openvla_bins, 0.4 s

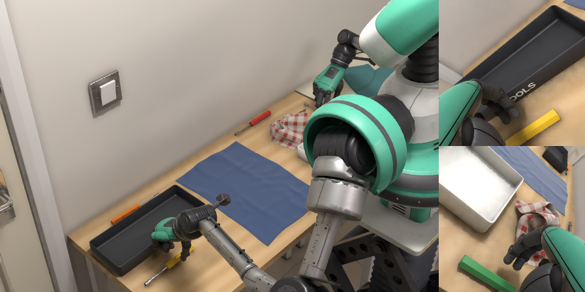R 351 -123 2056, 3 78 62, -68 47 -56, 35, tips 15 22 124, 24 72 125, 6 72 125, -10 40 66, -21 39 60. L -107 260 1588, 2 78 62, 73 41 -54, 34, tips 15 -22 124, 24 -72 125, 6 -72 125, -10 -40 66, -21 -39 59. Base. Camera 1227, -3 -78 -62

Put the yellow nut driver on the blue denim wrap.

128 134 133 128 128 128 91 128 128 128 128 128 128 128 128 128 128 128 128 128 128 128 128 135 134 128 131 130 91 128 128 128 128 128 128 128 128 128 128 128 128 128 128 128 128 128 128
